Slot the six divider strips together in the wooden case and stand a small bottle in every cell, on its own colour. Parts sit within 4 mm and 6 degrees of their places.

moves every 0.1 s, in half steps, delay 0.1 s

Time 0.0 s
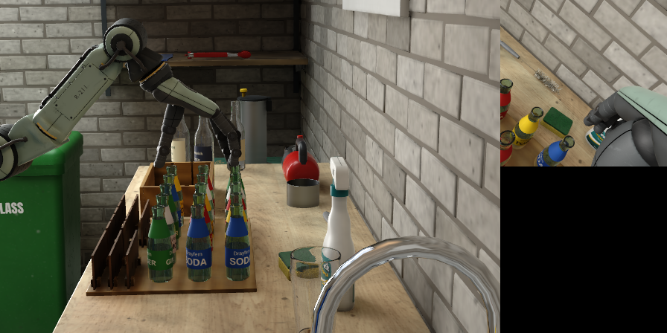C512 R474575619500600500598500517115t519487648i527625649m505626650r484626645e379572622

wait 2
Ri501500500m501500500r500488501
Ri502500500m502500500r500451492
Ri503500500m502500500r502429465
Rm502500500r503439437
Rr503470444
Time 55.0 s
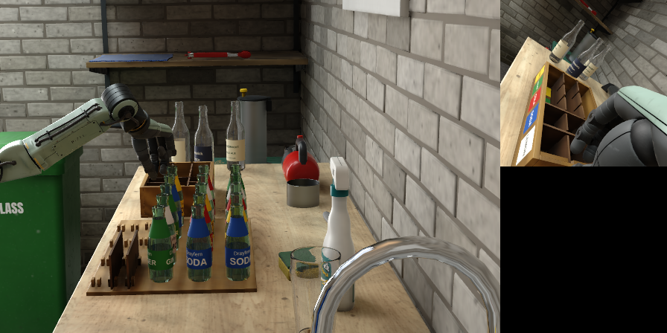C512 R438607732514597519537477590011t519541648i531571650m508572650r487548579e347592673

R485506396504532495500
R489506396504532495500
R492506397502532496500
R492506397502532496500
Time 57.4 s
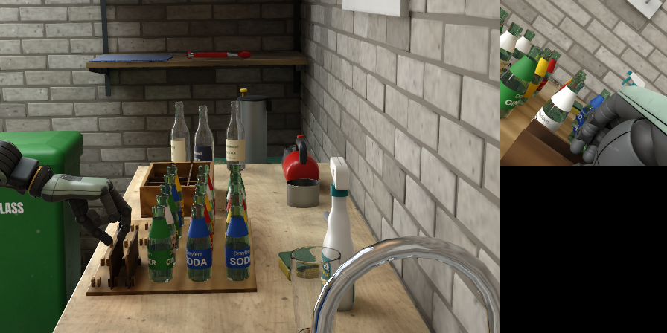C512 R430616627542591502591458503011t519541648i531571650m508572650r487548579e313595672

R500522500
hold
hold
hold
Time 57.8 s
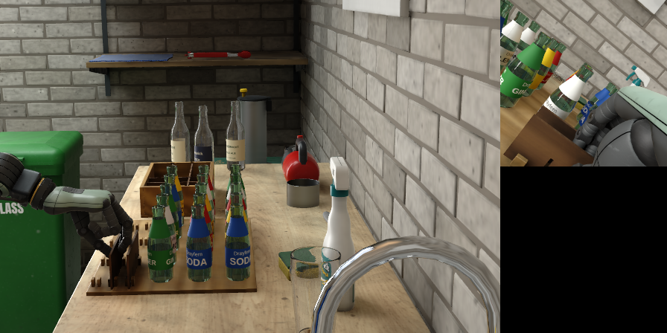C512 R431622627542591501591458504011t519541648i531571650m508572650r487548579e312595672

Rm500498499
Rt501503500i500496500m500495499
Rt501504500m500494499
Ri500496500m500496500
Rt500503500i500495500m500496500
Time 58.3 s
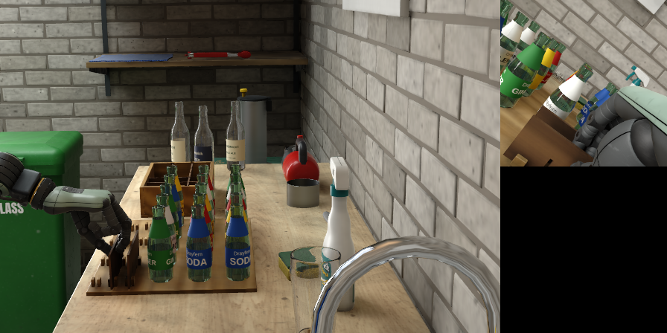C512 R431622627542591501591458504005t520544648i531568650m508567649r487548579e312595672

Rt500499500m500501500
hold
Rt501507498i499498499m500497499r500500499
Rt502517495i498495497m499492497r500500497
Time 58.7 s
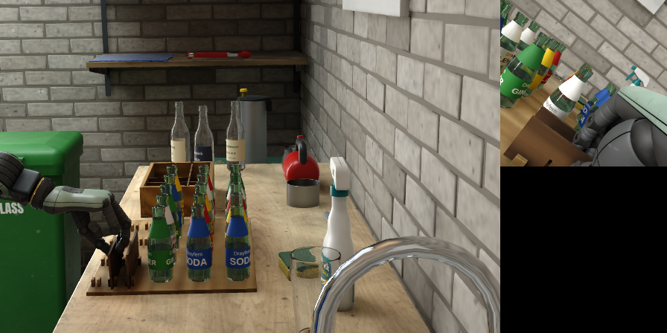C512 R431622627542591501591458503004t519543649i531565650m508567649r487548579e312595672

Rt503524491i498491496m499489495r500500496
Rt502521492
Ri498490496r500500497
Rm499490495r500500497
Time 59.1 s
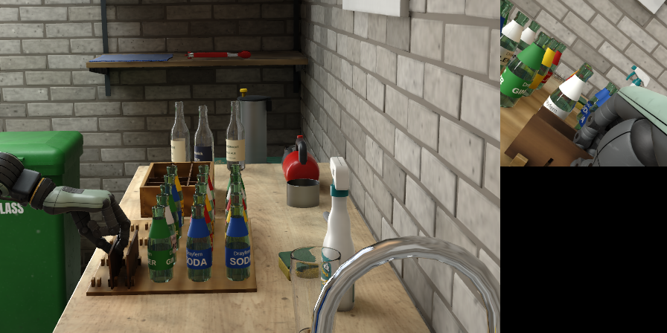C512 R431622627542591501591458504000t520547648i531565650m508566649r487548576e312595672

Rr500500497
Rr500501497
Rr500501497
R500494500499500503500
R499486498501500509500m500490495r500501497
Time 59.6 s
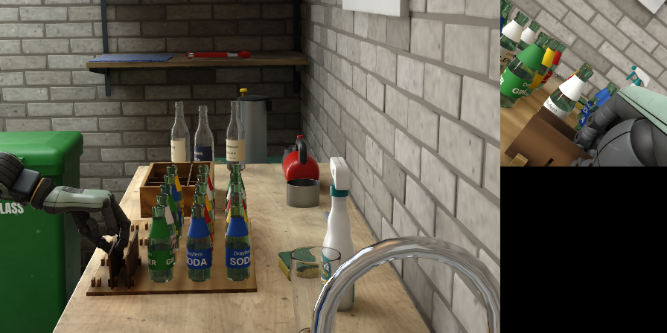C512 R431622627542591501591458504000t519547648i530565650m507565649r487549571e312595672

R497480499501500513500
R497476499500500519500
R496464500500500523500r500502499
R494452501499500524500
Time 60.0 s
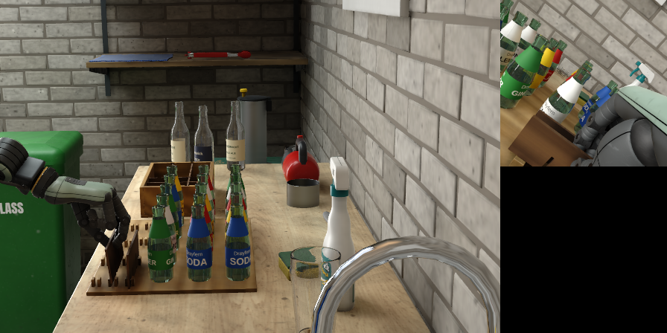C512 R430618627532595501595468503000t519547648i530565649m508565649r487550568e316596669

R491456527498492520500
R489464561499482513500
R488476586499476506500
R487486600499474503500
